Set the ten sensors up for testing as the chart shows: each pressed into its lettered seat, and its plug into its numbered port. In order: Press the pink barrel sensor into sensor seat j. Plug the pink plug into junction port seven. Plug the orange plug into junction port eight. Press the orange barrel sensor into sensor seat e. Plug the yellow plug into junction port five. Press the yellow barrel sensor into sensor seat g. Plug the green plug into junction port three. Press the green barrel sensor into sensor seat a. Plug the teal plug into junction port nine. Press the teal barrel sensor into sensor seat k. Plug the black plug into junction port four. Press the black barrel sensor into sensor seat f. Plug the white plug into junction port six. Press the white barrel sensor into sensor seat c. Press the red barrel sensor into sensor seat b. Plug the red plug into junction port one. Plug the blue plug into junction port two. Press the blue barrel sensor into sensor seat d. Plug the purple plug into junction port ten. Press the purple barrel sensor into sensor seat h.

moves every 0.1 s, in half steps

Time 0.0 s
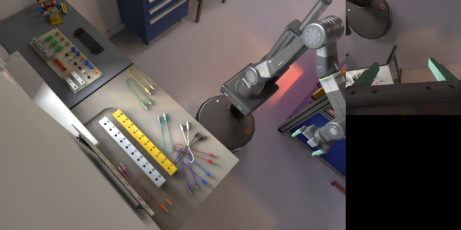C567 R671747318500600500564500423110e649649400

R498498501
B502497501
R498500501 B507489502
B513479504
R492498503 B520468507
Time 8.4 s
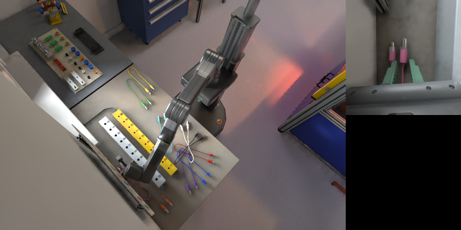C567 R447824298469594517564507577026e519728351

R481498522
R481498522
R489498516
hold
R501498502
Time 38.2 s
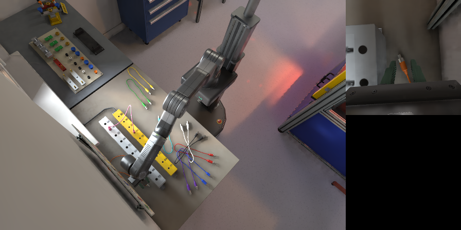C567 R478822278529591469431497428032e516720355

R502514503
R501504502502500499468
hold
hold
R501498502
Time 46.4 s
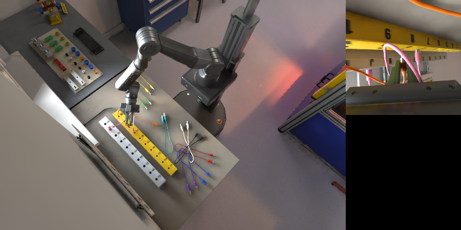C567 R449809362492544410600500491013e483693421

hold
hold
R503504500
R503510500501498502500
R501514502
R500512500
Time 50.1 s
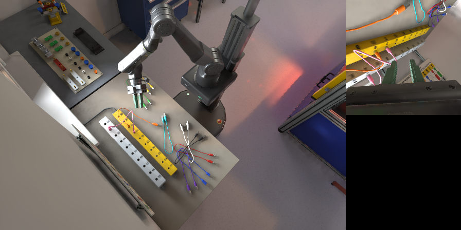C567 R468786382515551415576439477028e500672432

R551478511522512440500
R548486507525512441500
R541494504530512440500
R534502499534512442500
R529508495537510447500
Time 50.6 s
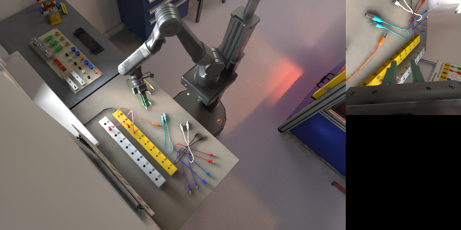C567 R477784383534558426536419453028e505669428

R522516493541510449500
R517524489545512451500
R514530485548512454500
R511536479550512457500
R508542474554514462500
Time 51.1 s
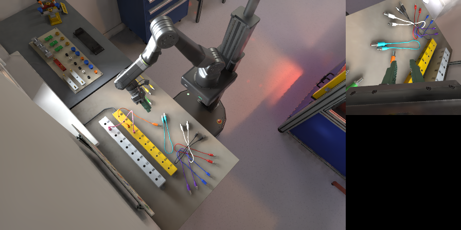C567 R481791380555565448497439421028e501675417

R505546474557514466500
R503550475561514471500
R505554474562516476500
R505558476552514483500
R504562485536510491500
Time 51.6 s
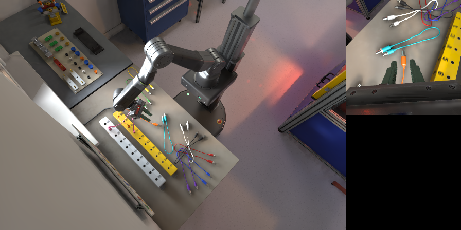C567 R482807373567571478475494403028e496688401

R502550493519506495500
R502526499509502498500
hold
hold
hold
R536520491498502501500
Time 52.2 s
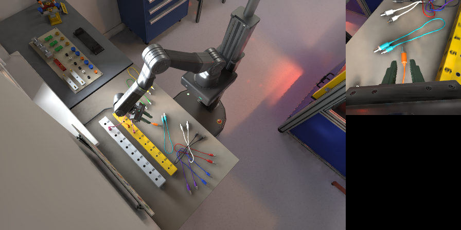C567 R482812372568571481473500404028e493693397

R564544482
R551548484
R518538494
R501524502
R501514502498500501472
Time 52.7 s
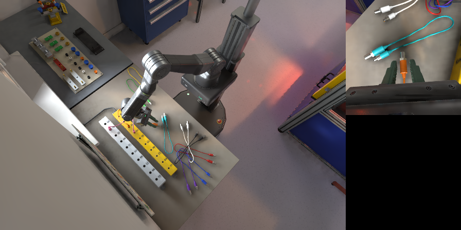C567 R491822369568571480472500404028e493697392

hold
R503500500500500500500
hold
hold
hold
R501496502
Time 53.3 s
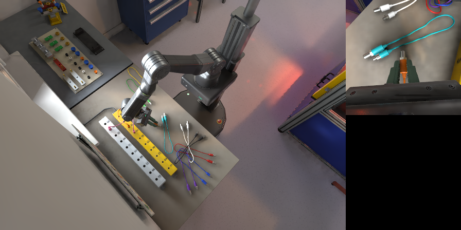C567 R491823369568571480472499404015e493698392

R501484502
R501468502
R501450502
R503440500
R503458500
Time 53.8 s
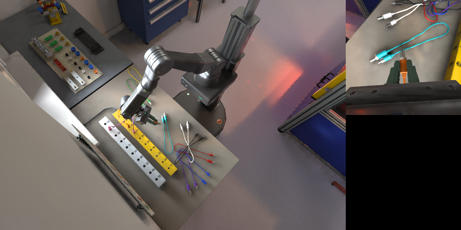C567 R490814370567571480472499404015e497691395

hold
hold
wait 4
R501500502
hold
hold
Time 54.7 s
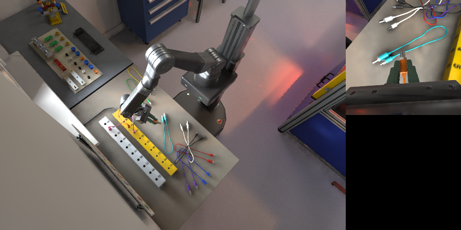C567 R490812370568571480472499404015e497690395

hold
R496476491487494510500
R489450483473488521500
R483424478461482532500
R479412473455478539500
R479408469454476545500
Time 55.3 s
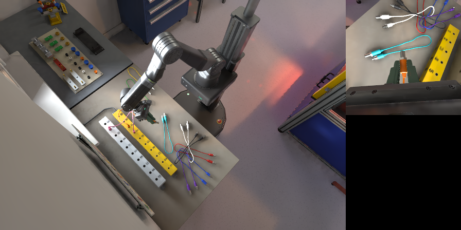C567 R487798365555577468488470405015e507677401

R478414464457474545500
R474422459458472547500
R469430453461470547500
R466436445462470549500
R460440437464470552500
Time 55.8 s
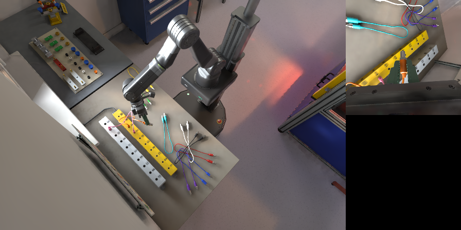C567 R479778353531580449531441425015e521664409

R458446431467470553500
R457450427470468553500
R455458424471468555500
R458466424474468555500
R461484429478468557500
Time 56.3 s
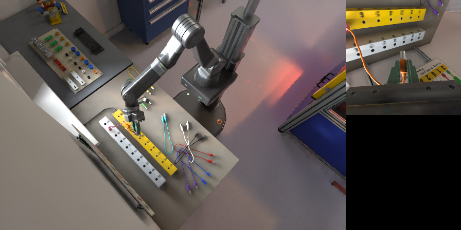C567 R468767335512575435573449454015e525662407

R463506435482468559500
R469546446490468556500
R476584458496468551500
R484614472500474543500
R489622486503480533500
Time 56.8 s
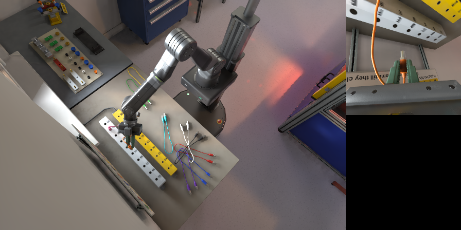C567 R459781320496570428599492486015e517672397

R498600497503490518500
R502568503
R504532505
hold
R501500502
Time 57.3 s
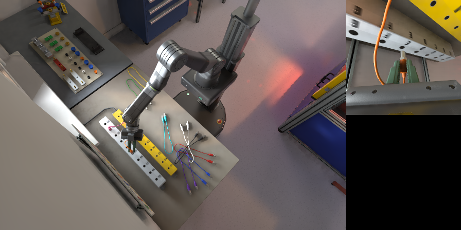C567 R459797319494570429600500491015e510680391

hold
R501500502
R501504502
R501512504498498501500
R500514503
R501512502500500500500
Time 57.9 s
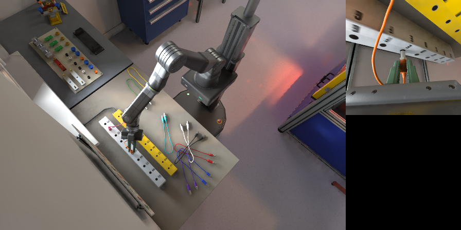C567 R458800320494570429600500492015e509682391

R503510500
R503510500
R501508502
hold
hold
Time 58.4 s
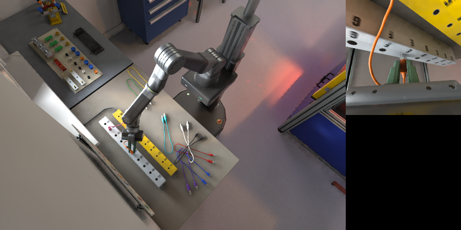C567 R458802319494570429600500491015e508683390

hold
R501510502
R501520502
R501520502
R501510502
R501510502
